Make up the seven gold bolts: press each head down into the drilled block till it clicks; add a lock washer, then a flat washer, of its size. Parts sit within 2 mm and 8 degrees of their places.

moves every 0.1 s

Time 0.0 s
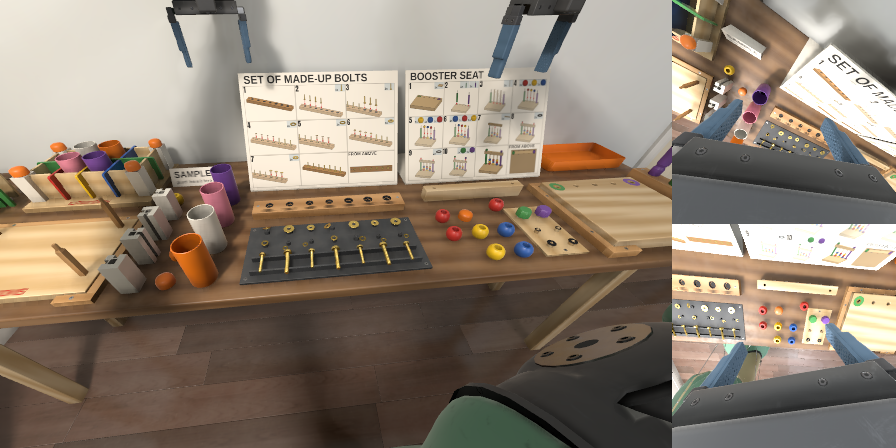C542 R582526382500600500591500541110e668489291 L436527409500600500591500541110e373491301

R500498498 L499498498
B497498500
B490492500
B480483500
L504497497 B470475500
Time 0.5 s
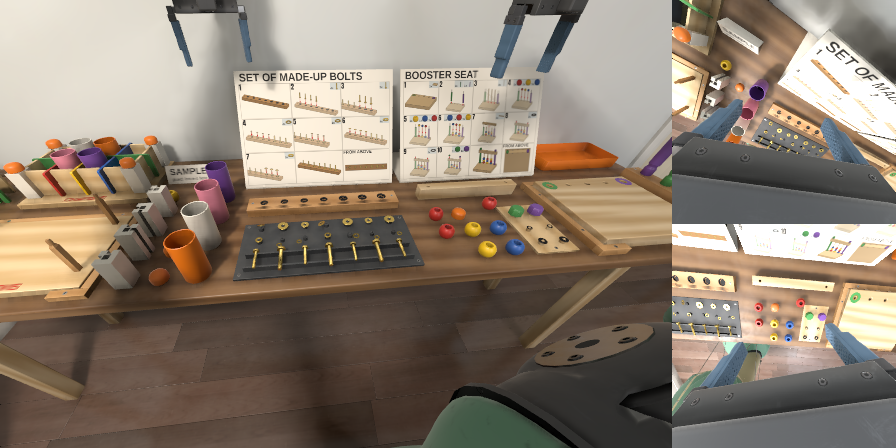C542 R583526382500600500591500541110e668490290 L437527409500600500591500542110e373491301

B461468500
B456464500
B451459500
B449458499
B451459499
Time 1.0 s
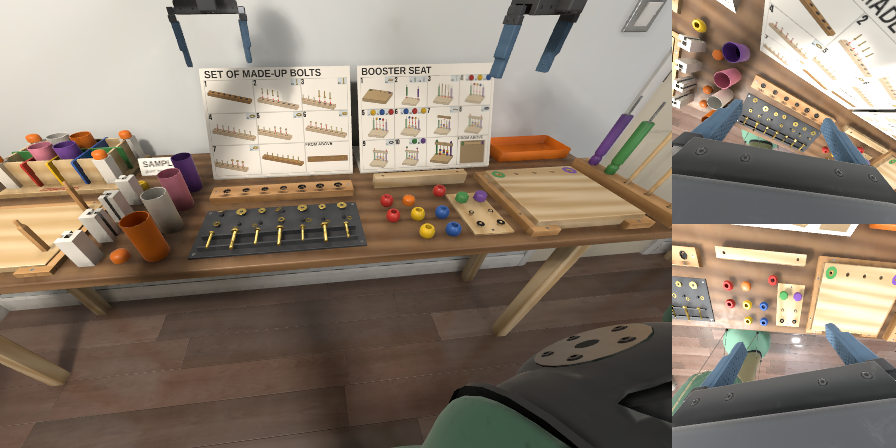C542 R583526382500600500591500541110e665490292 L437527409500600500591500541110e369491302

B453461499
L498499499 B458466500
B466472499
B475479499
R497499500 B485488500
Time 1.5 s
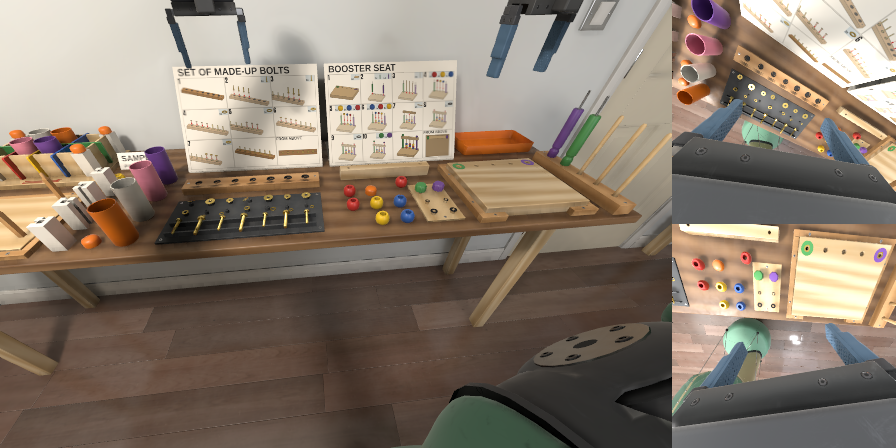C542 R582526383500600500591500541110e665489292 L436527410500600500591500541110e370492302

hold
hold
hold
hold
hold
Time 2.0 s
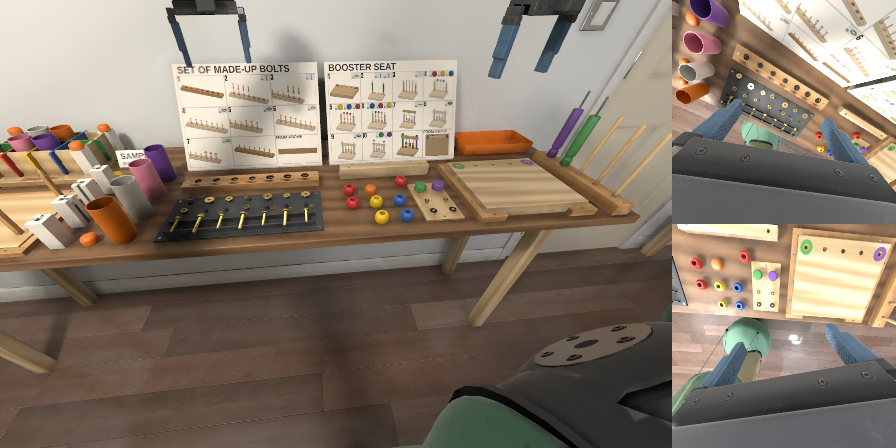C542 R583526382500600500591500541110e668489290 L437527409500600500591500541110e373491301

L501497497
R499494499e497494507 L498495499e504500506
R498489499e497488507 L497490499e504495506
R498482499e498483506 L498483499e505488506
R499479498e498481506 L500479498e506484506
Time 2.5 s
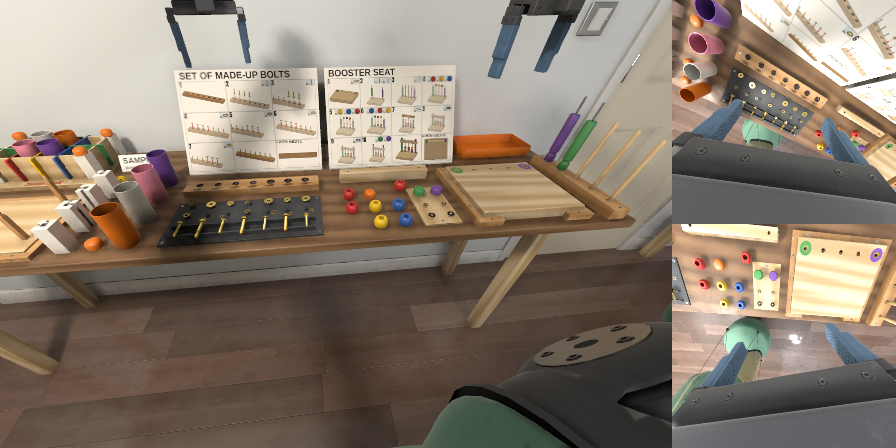C542 R582526382500600500591500541110e668490290 L436527409500600500591500541110e373493301

R500473498e497477506 L501473498e507481506
R501472498e497476506 L500472498e506481506
R500474498e497476506 L499474498e506482506
R499477498e497477506 L499477499e506483506
R499477498e497478506 L499478499e506483506
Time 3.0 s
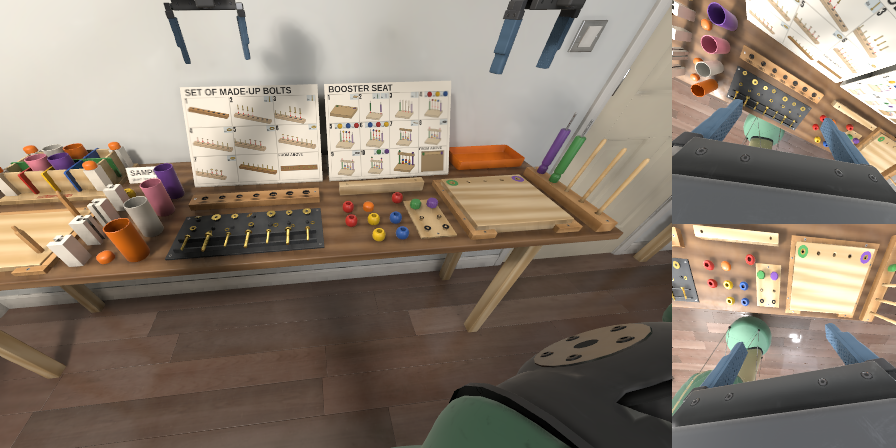C542 R582524382500600500591500541110e668489290 L436525409500600500591500541110e373492301

R499477499e498478507 L499478499e505483506
R499477498e498478507 L500477498e505482506
R500477498e498477507 L500477498e505482506
R500475498e498476506 L500475498e506481506
R500477498e498477507 L499477498e505482506
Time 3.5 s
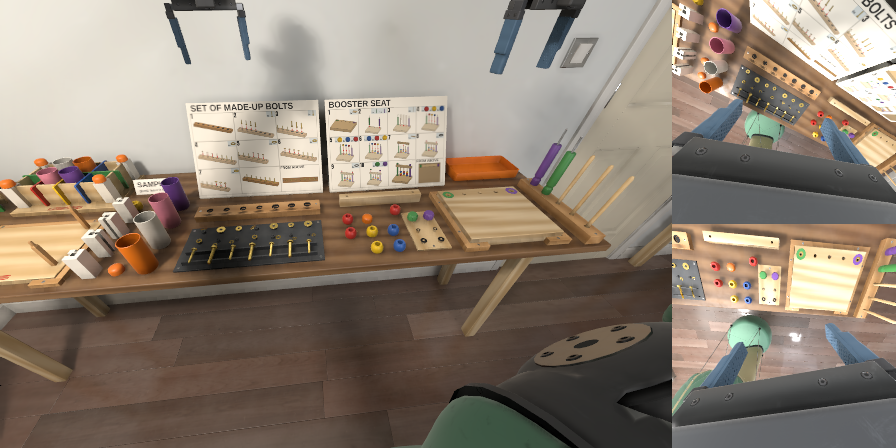C542 R582524382500600500591500541110e668490290 L436525409500600500591500541110e373492301

R499476498e497476507 L499476498e506481506
R499477498e497477507 L499477498e505482506
R499477498e497478507 L499478498e506483507
R500477498e498479507 L499478498e506483507
R500476498e497477507 L500476498e506482507
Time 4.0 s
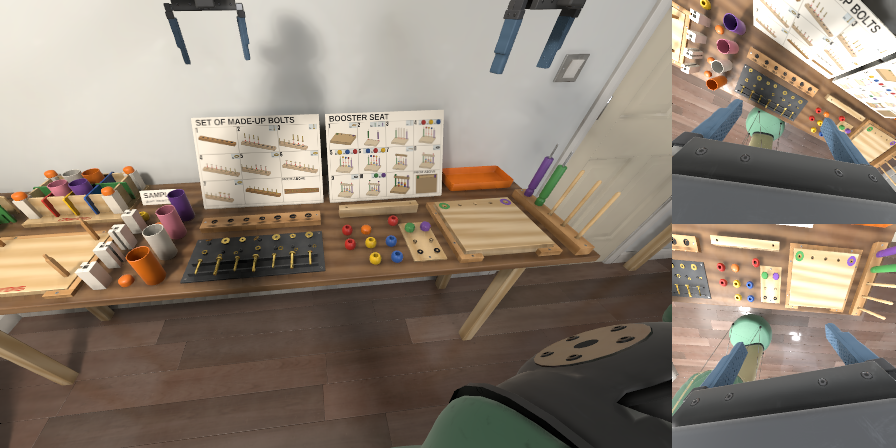C542 R582524382500600500591500541110e668489290 L436526409500600500591500541110e373491300

R500478498e498478507 L500477498e506482507
R499476498e497477507 L499476498e506482507
R499476498e497477507 L499476498e506482507
R499478498e497478507 L499479498e506483507
R499483498e498481508 L499483498e505485507
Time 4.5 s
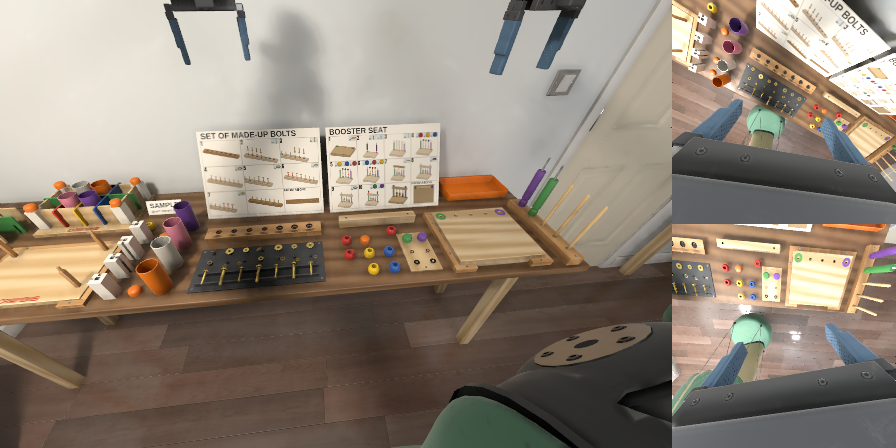C542 R582525382500600500591500541110e668490290 L436526409500600500591500541110e373492300

R500488498e499485508 L499488499e505489507
R500493498 L500494499
L500497498
hold
hold
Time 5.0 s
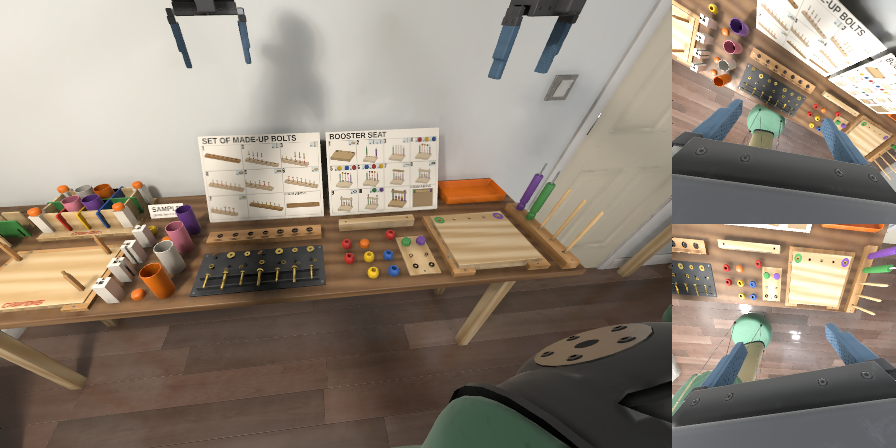C542 R582526382500600500591500541110e668489290 L436527409500600500591500541110e372491300

hold
L496508492502492501460
L492520487505481501460
R499498498 L487533479509469501460
L484543473512460500460e470501475
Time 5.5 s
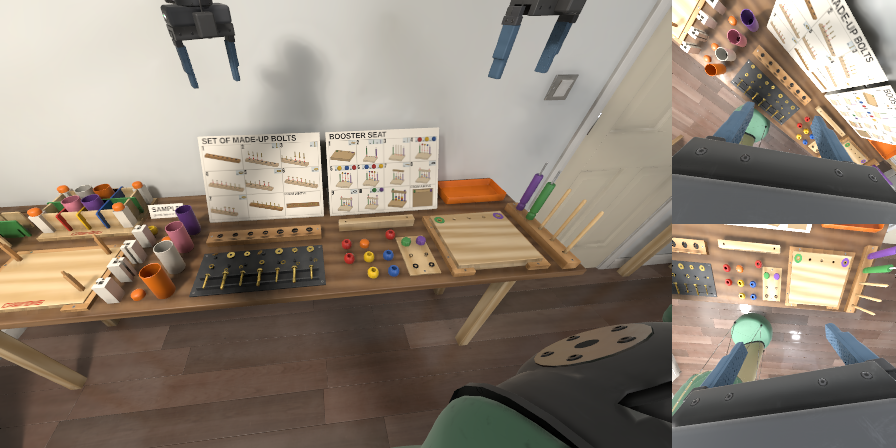C542 R582526382500600500591500541110e668489290 L433538403497600508573497568071e365491295

L482550470514456498460
L482550470514455496460
L484549471514456494469e475505477
L485547473515459492500e482497477
L485546474515460490500e483499478
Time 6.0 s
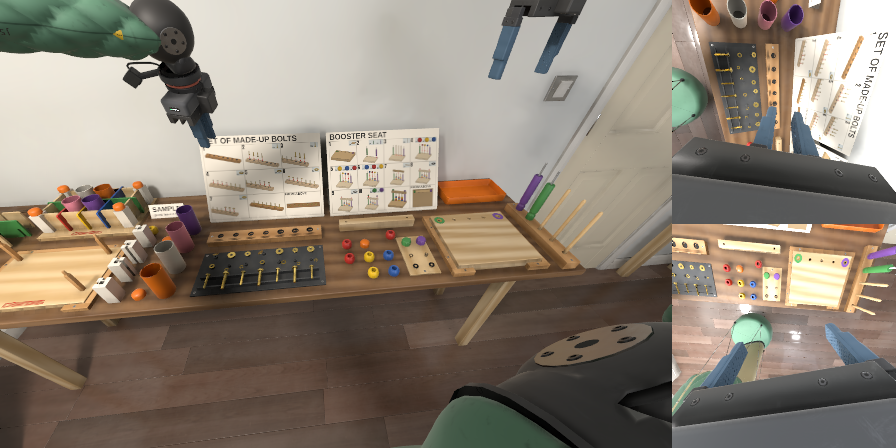C542 R583526382500600500591500541110e669490290 L425565389491595529504471596022e350491279

L484544473515461488500e481507481
L484546473515462486500e479515484
L484544474515464484500
L484545474515465483500
L484545474515465481500
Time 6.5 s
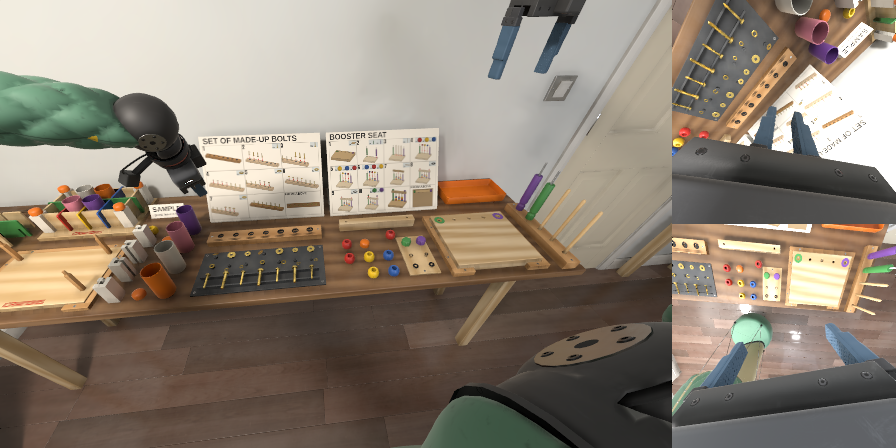C542 R583526382500600500591500541110e668490291 L417588377489587548438456565022e338498267

L485546474515465479500
L484548473516465477500e469556484
L485550473516467476500e469564482
L486552475514471476500e472570481
L488551480512476479500e477568483
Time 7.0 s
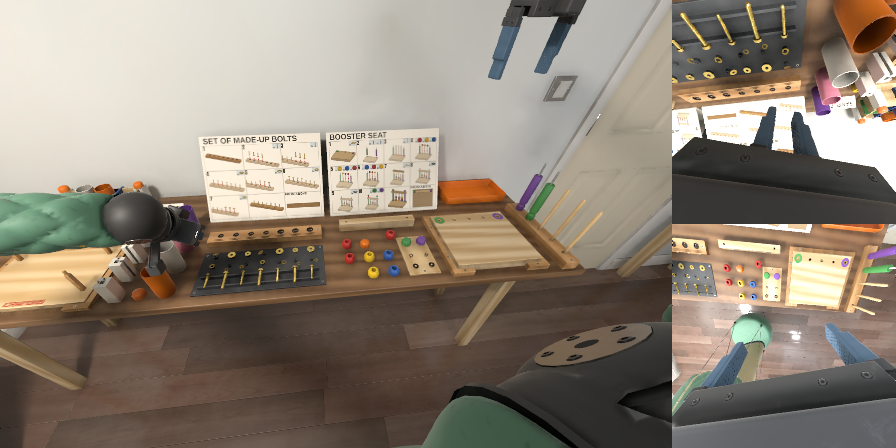C542 R583526382500600500591500541110e669490291 L410615364490576564402481508022e322527257

L490549484510482483500e485562486
L493545488507487487500e491552490
L495543491505491491500e495543495
L497540494503494494500e498536500
Re497496506 L498537496502497496500e500530502
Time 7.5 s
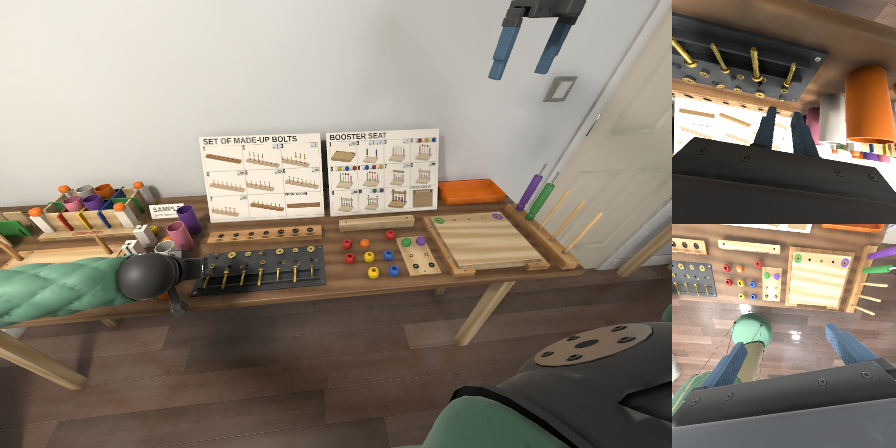C542 R583526383500600500591500541110e669490291 L407638360491571570401499488022e317552251

L499531497e501523503
L499521498e502516504
L500510499e502507505
hold
hold
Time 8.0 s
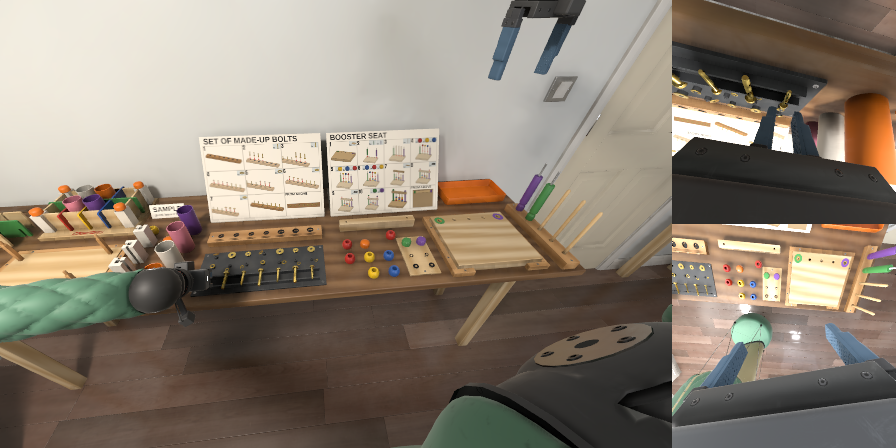C542 R583527383500600500591500541110e669490291 L407646359491571570401500488022e318559252

hold
hold
hold
L499497498
hold
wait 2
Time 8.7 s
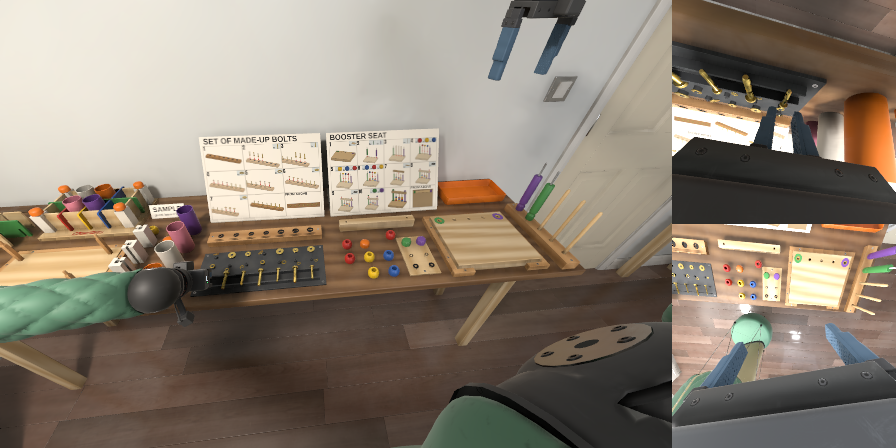C542 R583527383500600500591500541110e669490291 L407646359492571570401500488022e318559252

L501505498
L501511498501500500500
L501512498
L500510498
L500505498
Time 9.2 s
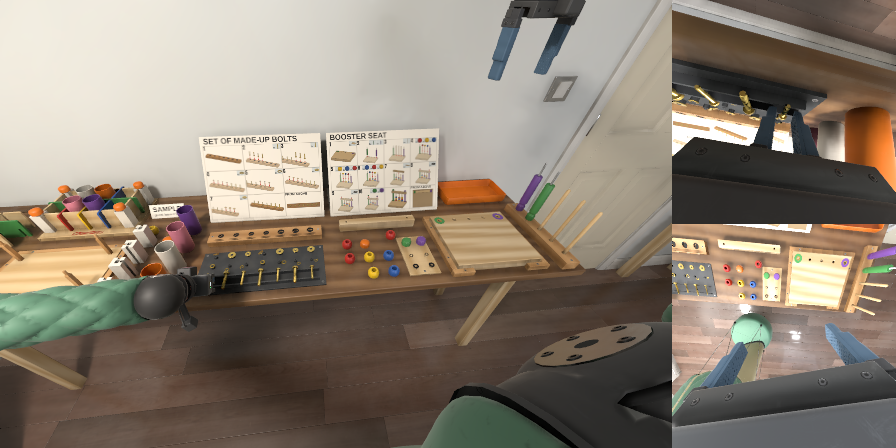C542 R583527383500600500591500541110e669490291 L408651359491570570401500488022e318563252

L500503498
hold
hold
L499499499500500500478
hold
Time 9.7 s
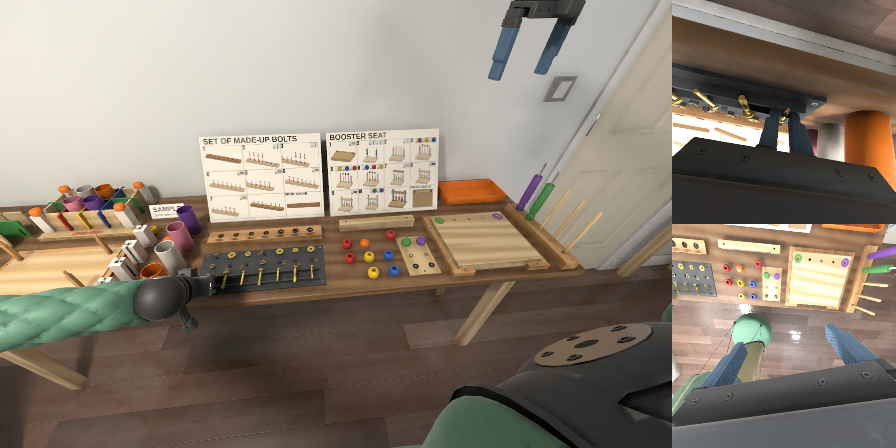C542 R583527383500600500591500541110e669490291 L408652359491571570401500488005e318564252

hold
hold
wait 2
L500488500500501501500e501489505
L500477502500505505500e501479506
Re496497506 L502473509498516516500e506464517
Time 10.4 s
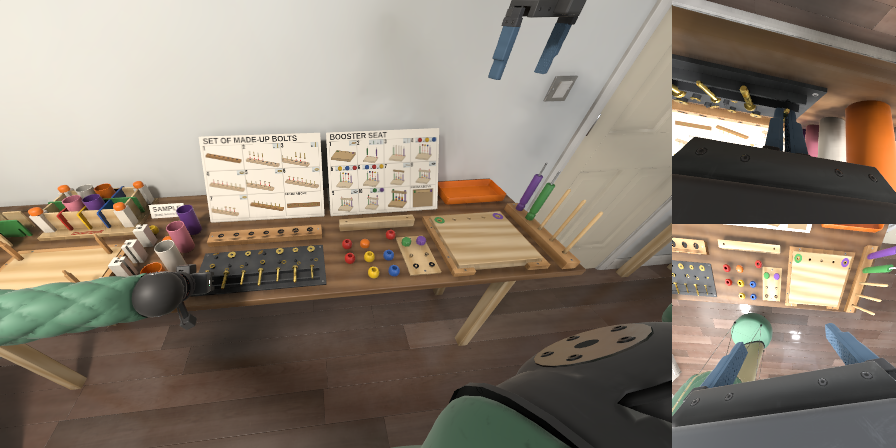C542 R583526383500600500591500541110e669490291 L408647359491570571400497491005e318559253

L503473517497528528500e514450530
L503478523496535535500e521442538
L503482524495537537500e526438540
L502486524495537538500e530438540
L501488523496537537500e537439540
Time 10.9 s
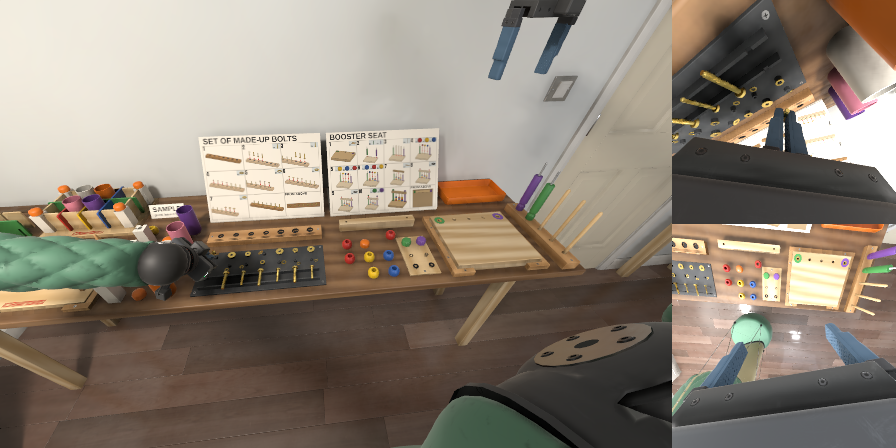C542 R583527383500600500591500541110e669490291 L409638371492571570430445547005e328531269

L499491522496536537500e535450534
L498491522496536536500e528467526
L497495521496535536500e516489518
L496498521496535535500e511500515
L495502521496535535500e510503515
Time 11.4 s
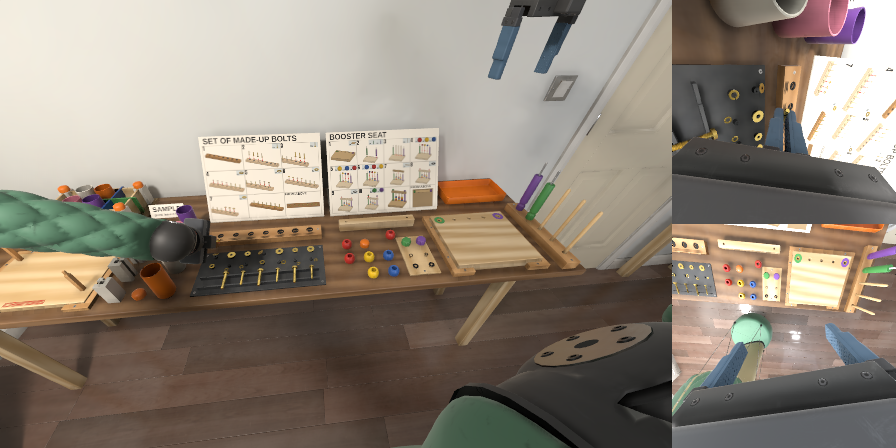C542 R583526382500600500591500541110e668490291 L408635383491571570515431571005e338516280

L494503521496535535500e508506514
L494505521496535535500e504514512
L493506521496536535500e506512513
L491507522497536535500e505514512
L491508523497536535500e507513514
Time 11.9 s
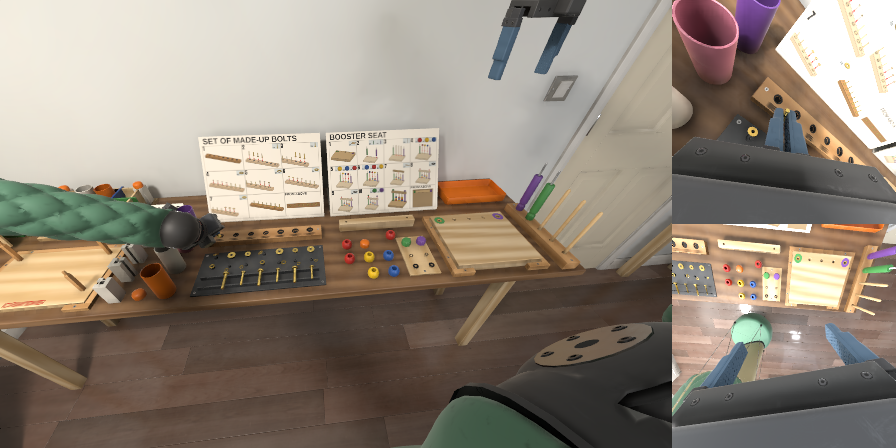C542 R583526382500600500591500541110e669490290 L404638395492571570587471540005e341519285

L493511521497529529500e508515515
L495512519498518519500e506519514
L497511513499509509500e503522511
Le502511506
L499499500
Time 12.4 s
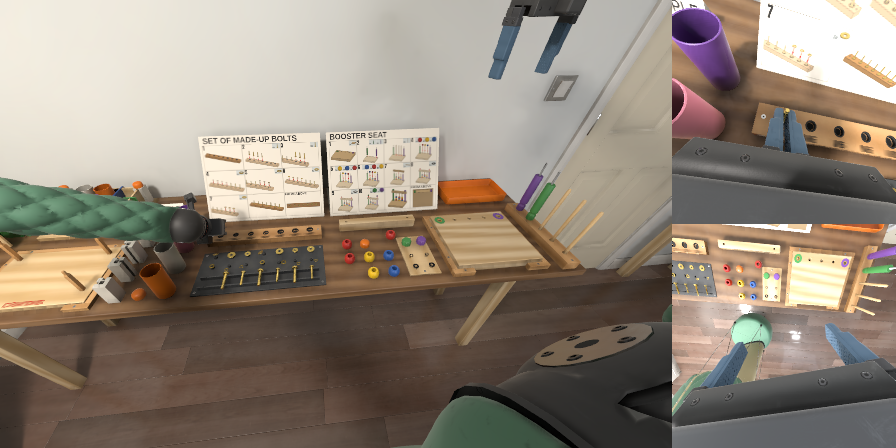C542 R583526382500600500591500541110e669490290 L402644403492571570599500512005e342526288

L500498498501500500500
L500498499
hold
L500500499
L499503498e500510503
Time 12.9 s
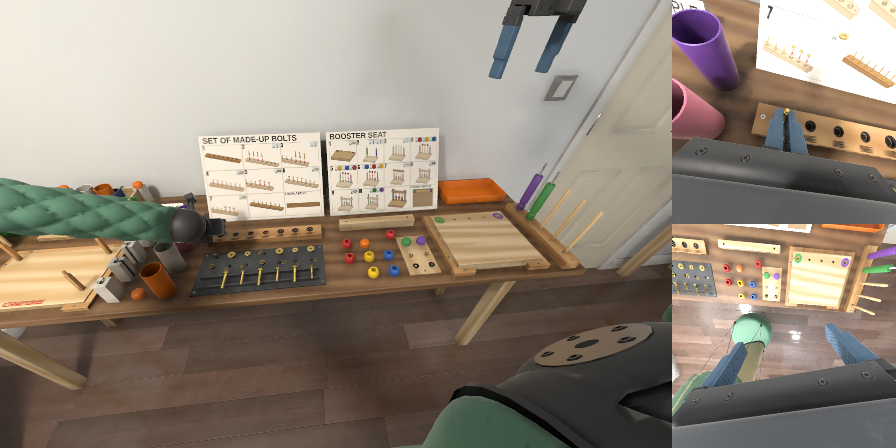C542 R583526382500600500591500541110e669490290 L402644403492571570599500512005e342526288

L499505498e497518502
L499505499e496519501
L500505499500500500500e497518501
L500505499e497520501
L500507499e497522501
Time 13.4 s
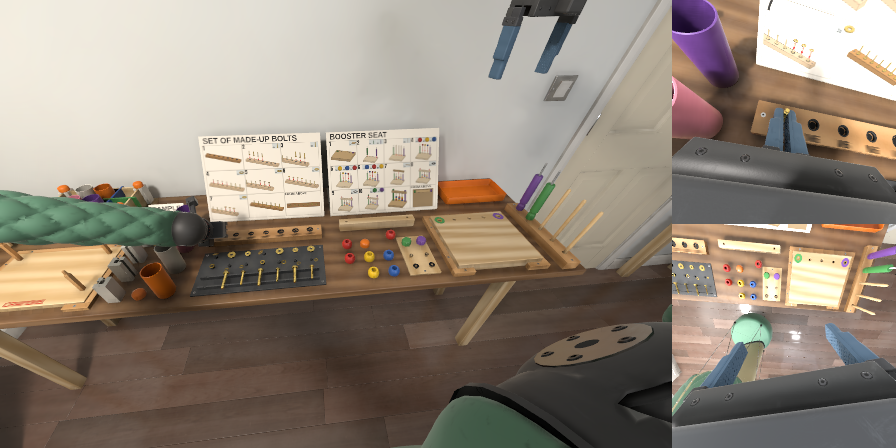C542 R583526382500600500591500541110e669490290 L402646403491570570599500512005e339534287

L499509498e498519501
L499510498e500517503
hold
L500507499
L500504499e502506503
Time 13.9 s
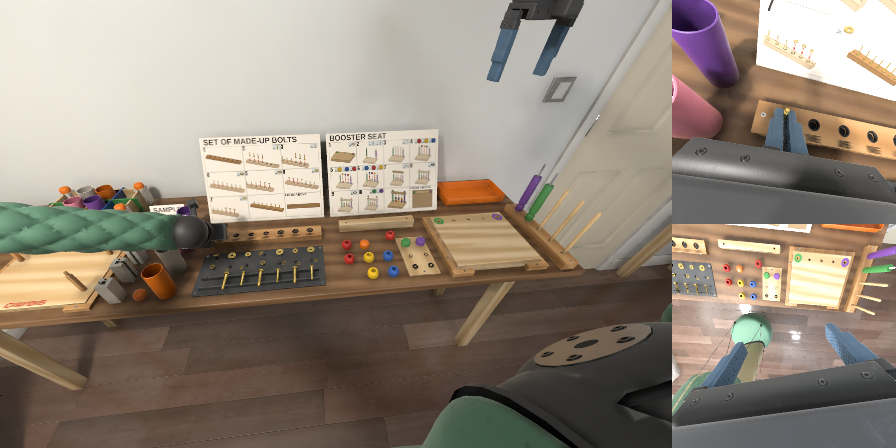C542 R583527383500600500591500541110e668490292 L402647404491569571599500512005e336540286

L500501499e500509501
L500498498e498512499
L500497498e499508500
Le501504502
hold
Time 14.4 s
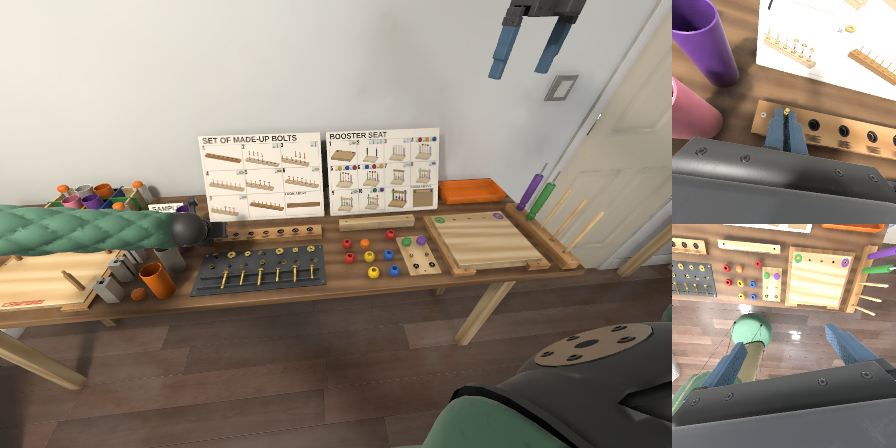C542 R583526382500600500591500541110e669490290 L402646403491571570599500512005e335542283

hold
hold
L500498498500500500517
hold
hold
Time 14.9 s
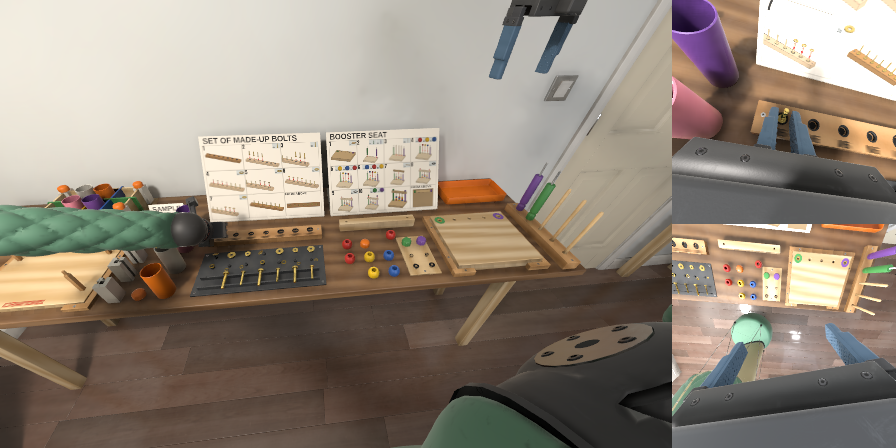C542 R583526382500600500591500541110e669490290 L402646403491571570599500512022e335542283

hold
L499500499
hold
hold
hold
hold
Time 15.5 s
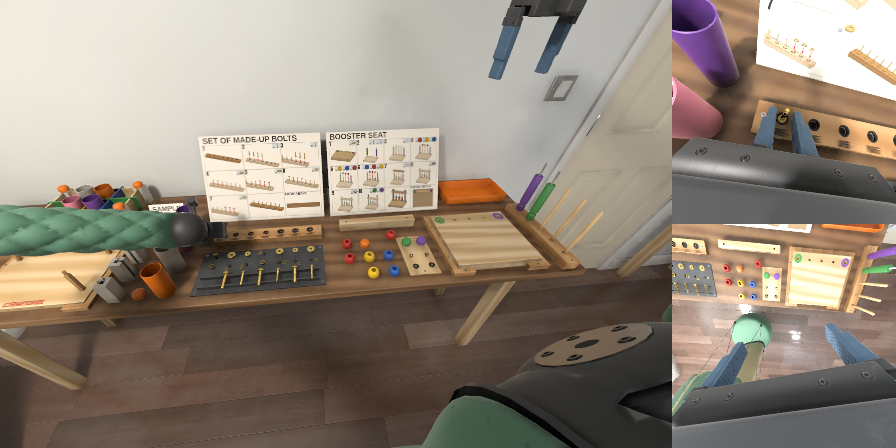C542 R583526382500600500591500541110e669490290 L402647403491571570599500512022e335542283

L501492490
L502486480500498498500
L507481472501489488500
L512481469503478477500
L514484472504469469500e485534480
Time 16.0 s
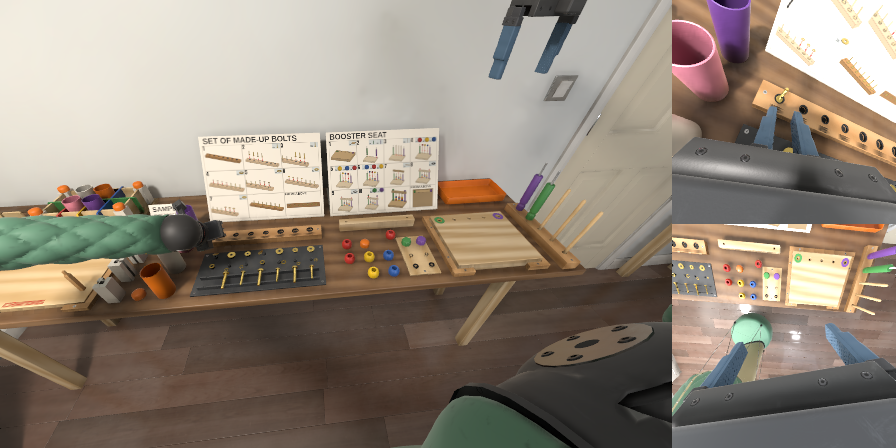C542 R583526382500600500591500541110e669490290 L406640392492571570592479532022e329545275

L515488477504464465500
L517489479504462462500
L517493479504463463500
L517492479505463463500e497545488
L517494479505463463500e500543491
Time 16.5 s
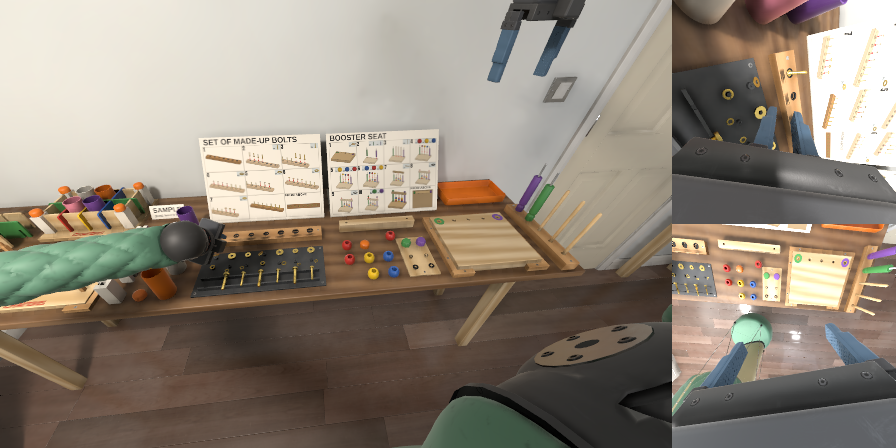C542 R583527382500600500591500541110e669490291 L415635381491571570522433571022e324567266

L517497479505462462500e502545491
L516499480505463463500e504547490
L517503479504462462500e507551490
L517506479504462463500e509552490
L517508479505462462500e512552489
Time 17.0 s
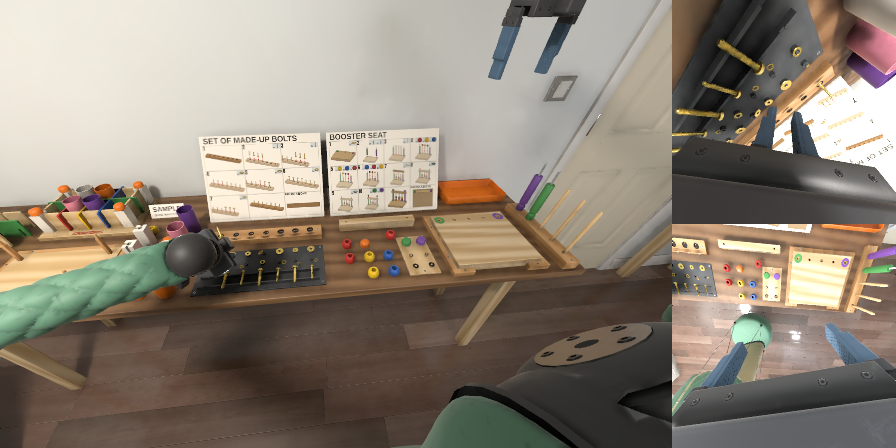C542 R583526382500600500591500541110e669490291 L424636371491571570433444549022e326591259

L516510479505463463500e514553487
L517511478505462463500e517555486
L516511480504464464500e520554486
L513512484504471472500e518545487
L508513489503481481500
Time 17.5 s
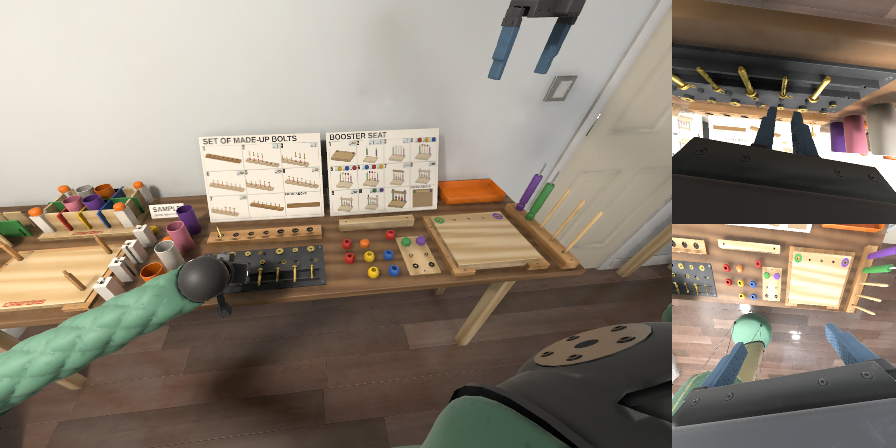C542 R583526383500600500591500541110e669490291 L432643362491571570400494493022e334617252

L504509494501490490500
hold
hold
hold
L500506499
L500513499
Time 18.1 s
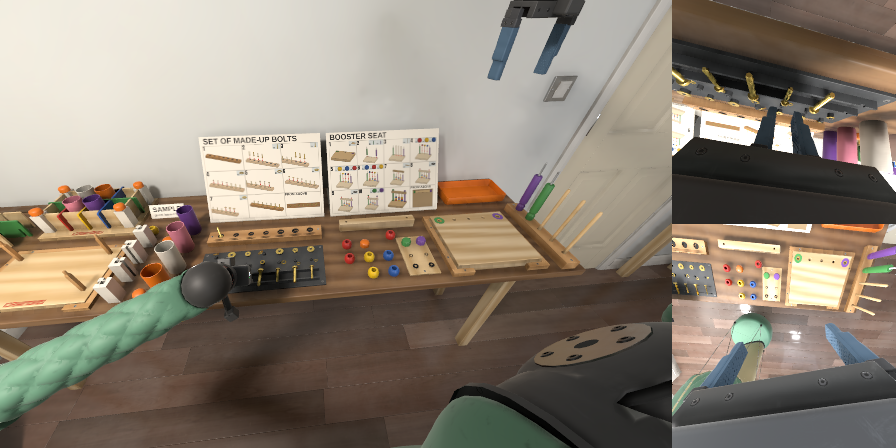C542 R583527383500600500591500541110e668490291 L432646362492571570401500488022e336622249

L500516498
L499513498
L499507499
L500502499
L500500499
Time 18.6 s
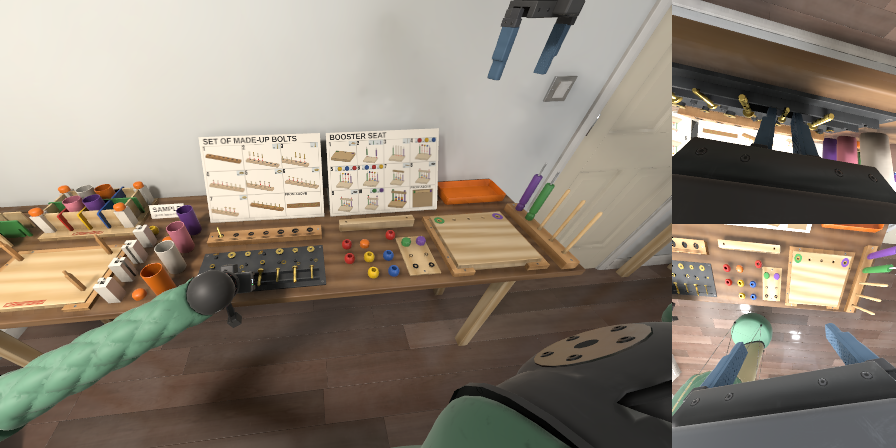C542 R583526383500600500591500541110e668490291 L432652362492571570401500488022e337625247

L500499499501500500478
hold
hold
hold
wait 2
L499488499500501501500
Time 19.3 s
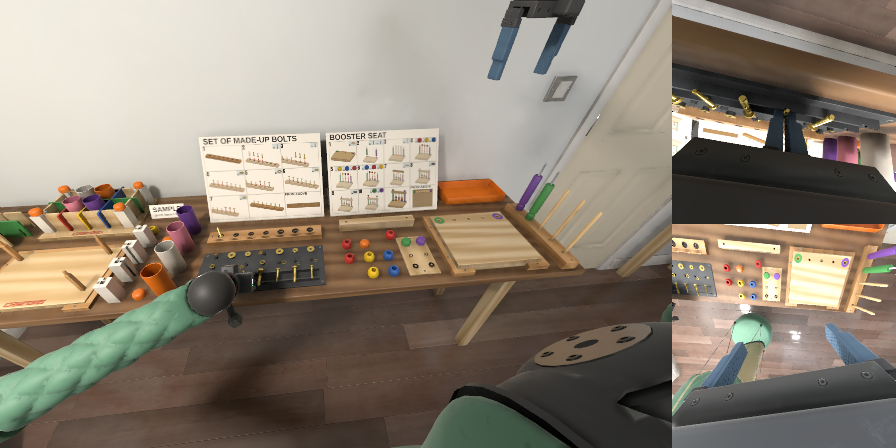C542 R583526383500600500591500541110e668490291 L432652362492571570401500488005e337625247

L498478501499504505500e495484514
L495473509498516516500
L492473517497528528500
L490477522496535535500
L490483522495537537500e488445528
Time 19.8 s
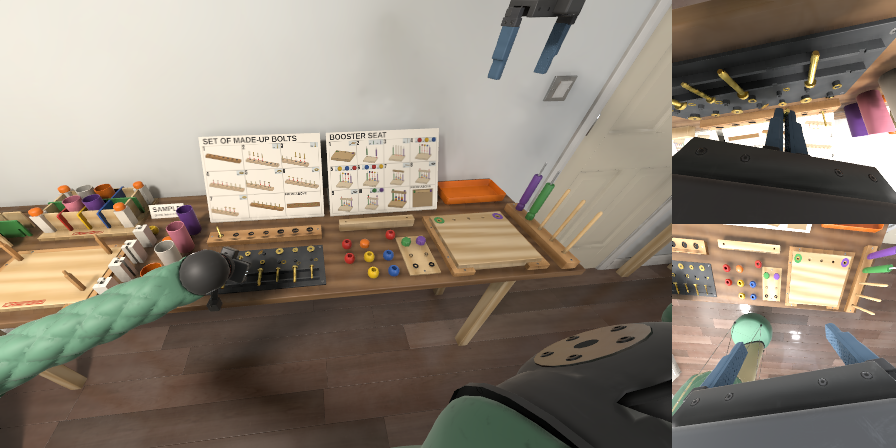C542 R583526383500600500591500541110e668490291 L430640368491570570409466522005e331607257

L489486522495538537500e490443526
L490487521496537536500e493446523
L490489522496538537500
L490493521495538537500
L489496522495537537500
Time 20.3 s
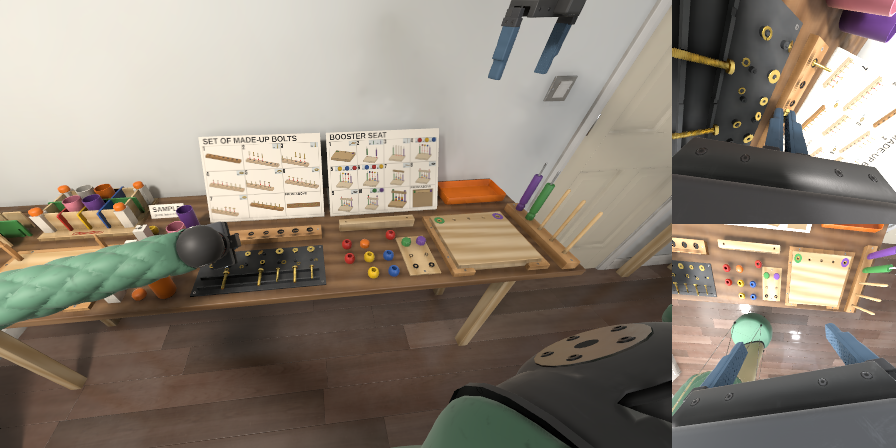C542 R583526382500600500591500541110e669490291 L424635380491571570480430568005e328580268

L490498522496537537500e505454522
L491500522496538537500e508453523
L490502522496538537500e510452523
L490505521495537537500
L489507522495537537500
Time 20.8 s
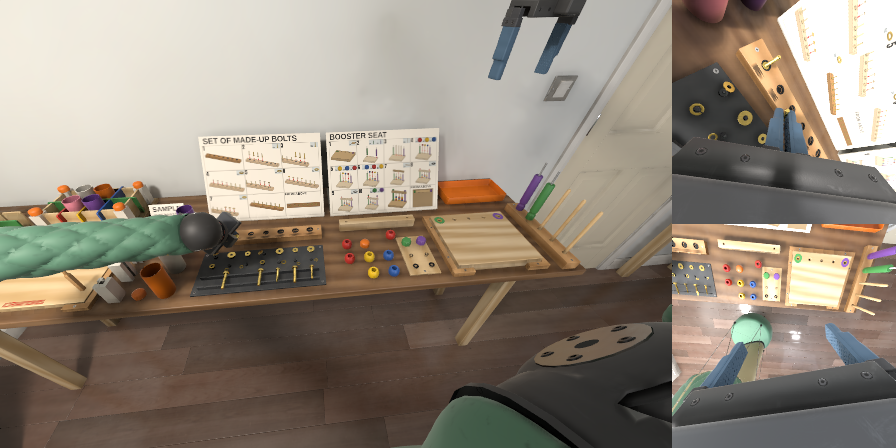C542 R583526382500600500591500541110e669490291 L419637392491571570568453556005e331555278

L490508523496538537500e522456528
L490510523496535535500
L492511521497525526500
L495512517498513514500
L497508509499505505500
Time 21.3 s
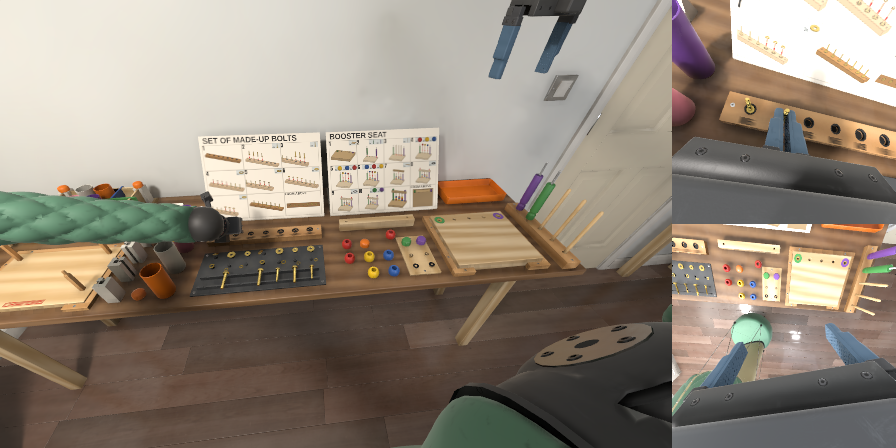C542 R583526382500600500591500541110e668490290 L415643404491571570599499513005e340539290

hold
hold
hold
hold
hold
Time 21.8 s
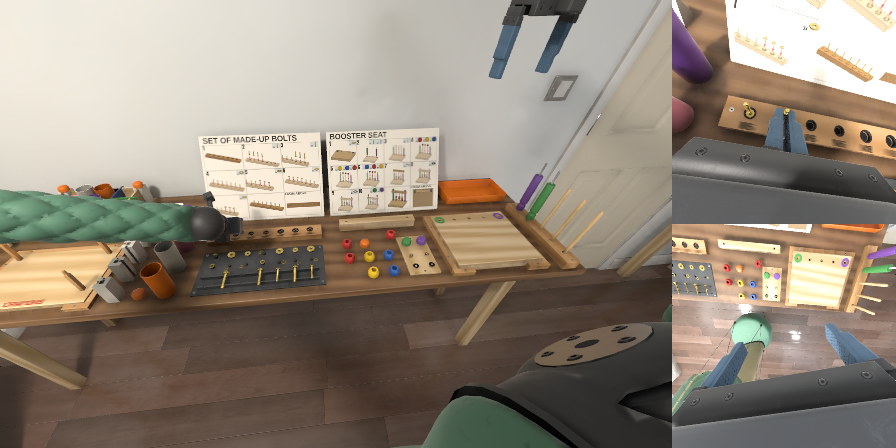C542 R583526382500600500591500541110e669490290 L414643404491571570599500512005e341539290

hold
L500500499
hold
hold
hold
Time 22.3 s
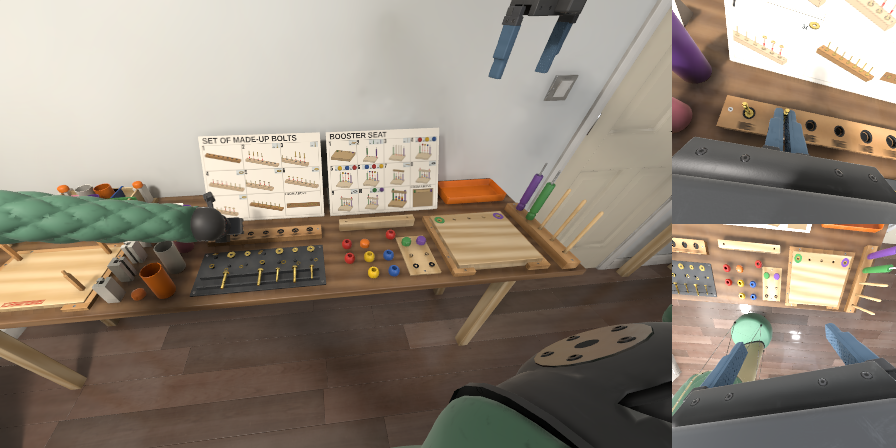C542 R583526382500600500591500541110e669490290 L415644404491571570599500512005e341539290

L500501499
L500503499
L499505499
L499505499
L499505498
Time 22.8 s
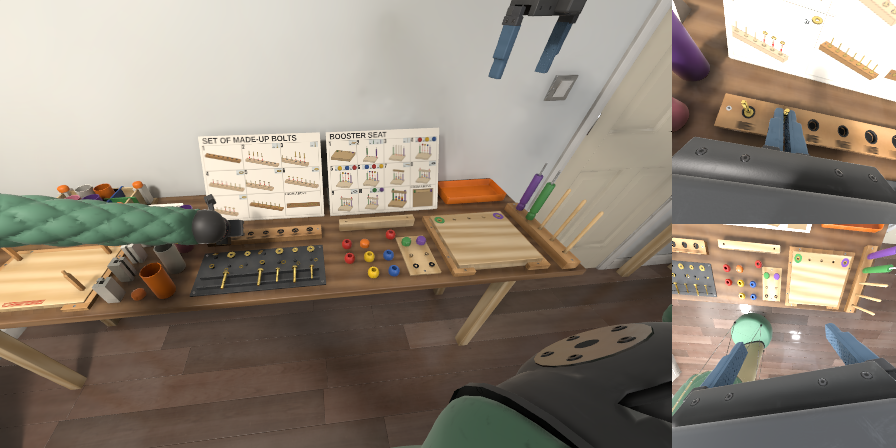C542 R583526382500600500591500541110e669490290 L414646405491571570599500512005e341541291

L500506498
L500507498
L500510498
hold
hold
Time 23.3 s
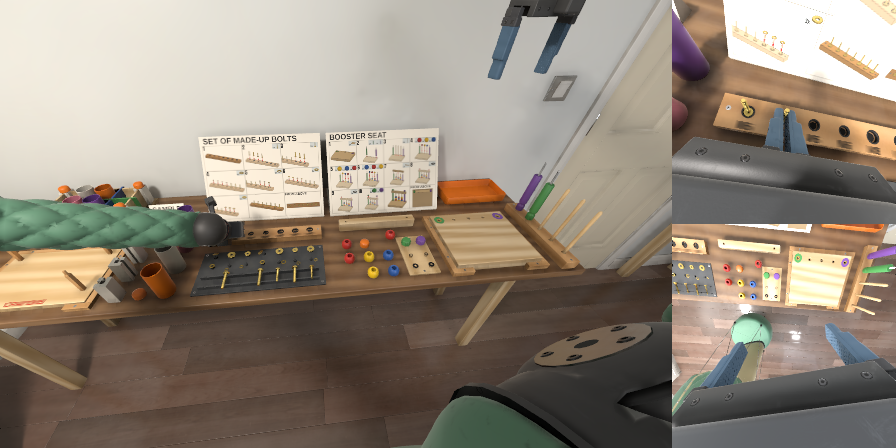C542 R583526383500600500591500541110e668490291 L414647405491570571599500512005e340543292

L500506498
L500502498
L500500498
L500497498
hold
